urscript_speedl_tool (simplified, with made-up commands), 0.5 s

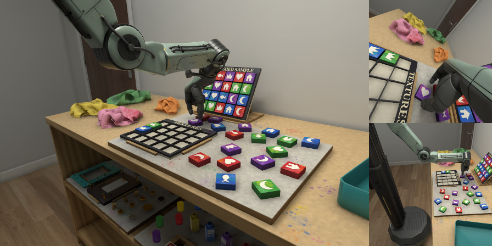R 28 279 927, 0 100 0, -43 0 90, 33, tips 19 20 149, 20 92 150, 8 52 89, -13 48 79. Base. Camera 348, -2 33 94, 100 5 0

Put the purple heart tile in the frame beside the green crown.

speedl(in_tool([0.002, 0.001, 0.019, 0.00, 0.00, 0.02]), a=5)
rq_move(182)
set_thumb([0.000, 0.000, 0.000])
set_index([0.000, 0.000, 0.000])
set_middle([0.000, 0.000, 0.000])
set_ring([0.000, 0.000, 0.000])
set_base([0.000, 0.000, 0.000])
